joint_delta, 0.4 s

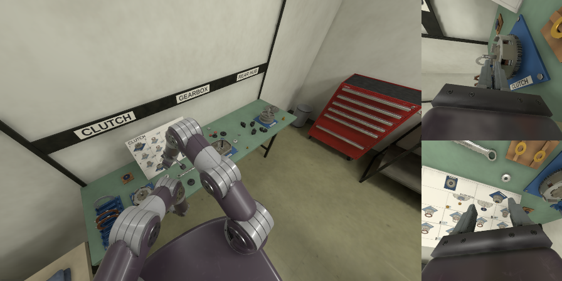R joints -15 52 6 94 -18 1 -7, 583 -48 170, 44 11 -89, -60 78 -20, 69. L joints -41 75 32 73 83 -78 90, 470 120 79, 73 65 -21, -16 -13 -98, 10. Torso joints 823. Base. Camera 15 -38 892, 61 -32 -72, -47 -88 0

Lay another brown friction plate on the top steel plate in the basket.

R500500501499500500501500 L476431517559524507502501 B500500500
